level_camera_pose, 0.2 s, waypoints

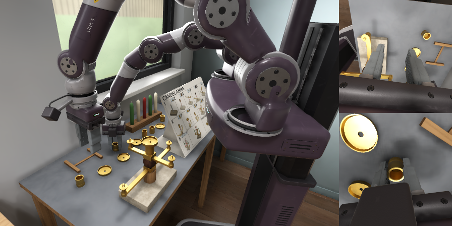R -225 558 759, 0 100 -1, -100 0 -7, 28. L -205 329 451, 0 100 0, -82 0 58, 40. Base. Camera 582, 2 44 90, 100 -5 0
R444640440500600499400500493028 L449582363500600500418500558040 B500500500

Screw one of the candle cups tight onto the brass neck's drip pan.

R444640440500600500400500493000
